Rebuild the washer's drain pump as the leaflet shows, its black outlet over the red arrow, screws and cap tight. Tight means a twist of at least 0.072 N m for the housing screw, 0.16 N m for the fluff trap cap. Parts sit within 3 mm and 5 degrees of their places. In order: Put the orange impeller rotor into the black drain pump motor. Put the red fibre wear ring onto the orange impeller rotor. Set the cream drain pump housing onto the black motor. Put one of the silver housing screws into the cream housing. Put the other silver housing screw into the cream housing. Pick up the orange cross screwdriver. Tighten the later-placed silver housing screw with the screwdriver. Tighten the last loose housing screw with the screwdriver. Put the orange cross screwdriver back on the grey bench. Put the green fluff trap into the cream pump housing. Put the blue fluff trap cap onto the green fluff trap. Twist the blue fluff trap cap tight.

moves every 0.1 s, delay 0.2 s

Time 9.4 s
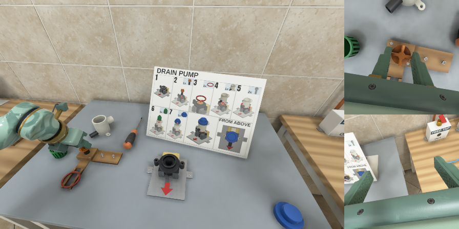C540 R619528301518564575598497479110e637529203 L421607341505591541599500486035e372563263 E508539

L500500499500500500490
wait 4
Le499492502
Le497486502
Le497485502
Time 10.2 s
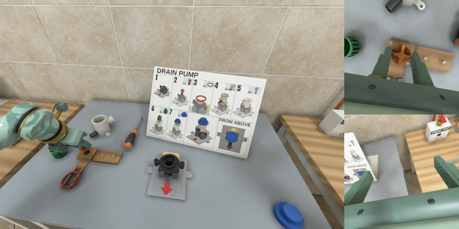C540 R619528301518564575598497479110e637529203 L421607341505591541599501486035e371561264 E508539

Le498486502
Le498487501
Le499488502
Le499489502
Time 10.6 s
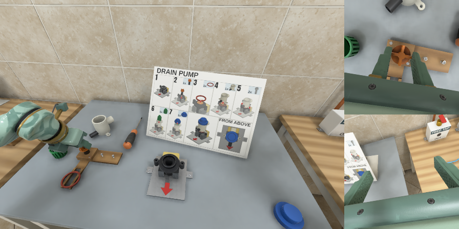C540 R619528301518564575598497479110e637529203 L421607341505591541599500486035e370555265 E508539

Le499491501
Le500491502
L500499500
L500491500
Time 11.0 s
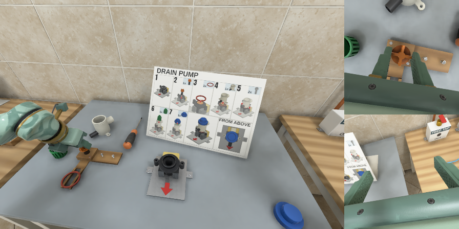C540 R619528301518564575598497479110e637529203 L421607341505591541599500486035e370551265 E508539

L500480500
L502466497499500499500
L506456493496501497500
L516458483490504493500e500488503
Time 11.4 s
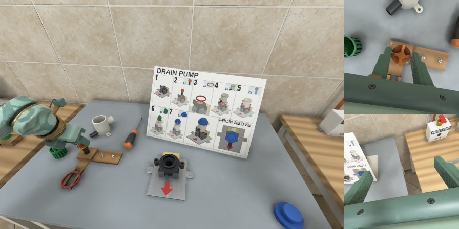C540 R619528301518564575598497479110e637529203 L422596340506592540599499486035e370548265 E508539

L526466471484507489500
L533477462479508486500
L538486457476509484500
L539490455475510483500
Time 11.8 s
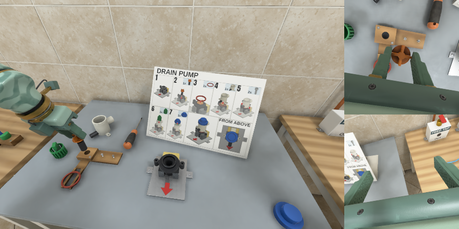C540 R619528301518564575598497479110e637529203 L432584329522596519596482480035e370545267 E508539

L537489455475510483500
L534486456475510484500
L530483458475511484500
L526479460475512485500
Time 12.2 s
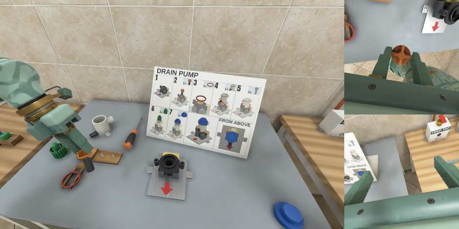C540 R619528301518564575598497479110e637529203 L449578307546585475583448479035e372546272 E508539

L521475462475512486500
L516471464474512486500
L512468466474513487500
L507463469475514488500
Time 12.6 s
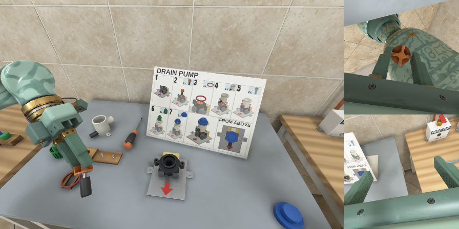C540 R619528301518564575598497479110e637529203 L457569293553562442569429487035e375550277 E508539

L502460471475514488500e508504511
L498458475475515489500
L494457479475515489500
L491457484475516489500
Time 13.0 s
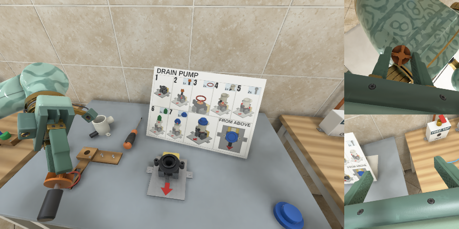C540 R619528301518564575598497479110e637529203 L458549279542521412553415505035e379552282 E508539

L489458489475516490500
L488459494476517491500
L486461499476517491500
L483463505476518491500
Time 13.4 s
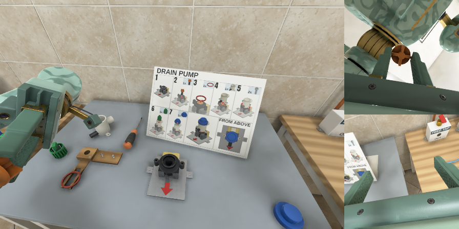C540 R619528301518564575598497479110e637529203 L453531275519482403544414525035e383556286 E508539

L481465511476518491500e512505511
L480466516477518491500
L479468521477519491500
L479471525477519492500
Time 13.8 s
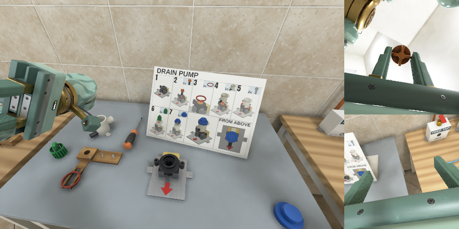C540 R619528301518564575598497479110e637529203 L445517279492452413542419541035e388558291 E508539

L480474529477519492500
L483479531478519491500e513510508
L486483534478520491500e514514507
L489488537478520492500e514514506
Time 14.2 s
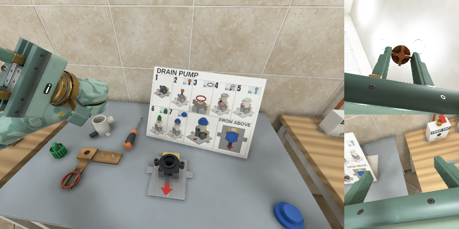C540 R619528301518564575598497479110e637529203 L437506292462429440546430554035e393561295 E508539

L491492539478520492500e514514506
L495497541478520492500e513511506
L499501544478519492500e513509506
L502505545477519492500e514509506
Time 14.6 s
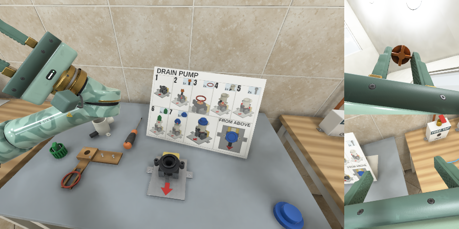C540 R619528301518564575598497479110e637529203 L433502310440422480556442560035e400567298 E508539

L505509545477520493500e513509505
L509514545478520493500e510502505
L512517543478519492500e508494506
L516520538477519492500
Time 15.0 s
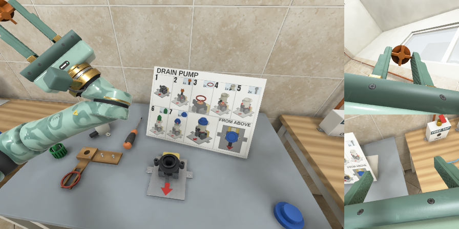C540 R619528301518564575598497479110e637529203 L435507333433433530569457558035e406569300 E508539

L520524535476519493500
L524528532476519494500
L527531528476518494500
L531533523476517494500
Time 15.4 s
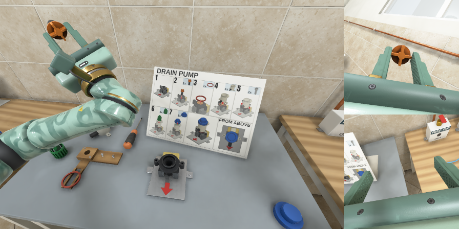C540 R619528301518564575598497480110e637529203 L445519348441458569581469550035e409567303 E508539

L535536519475517494500e511495508
L537539514475517494500e510494507
L537540507475517495500e510496505
L536541499474516497500e511499504
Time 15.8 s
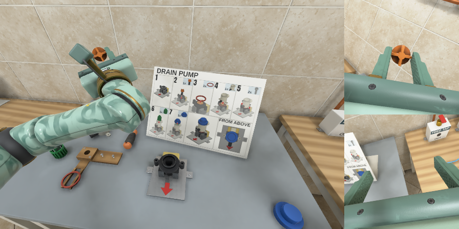C540 R619528301518564575598497479110e637529203 L458533356457488589589478540035e414566306 E508539

L536541493473516498500e512502504
L536539487473515498500e506483508
L534539481473514499500e504475509
L531538476473514500500e507486505
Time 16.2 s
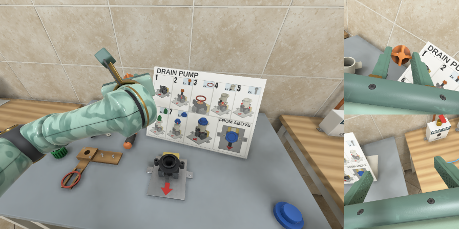C540 R619528301518564575598497479110e637529203 L475551353479527594596488525035e419563308 E508539

L531538471472514500500e512499504
L530537467472513501500e517508503
L529537465472513502500e520514501
L528535463474513502500e520514500
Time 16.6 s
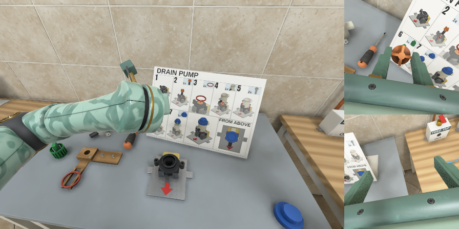C540 R619528301518564575598497479110e637529203 L488568341496564577600496508035e424560310 E508539

L525533461475512502500e520514500
L520526467479510502500e517513499
L514518476484507502500
L508509486491504501500
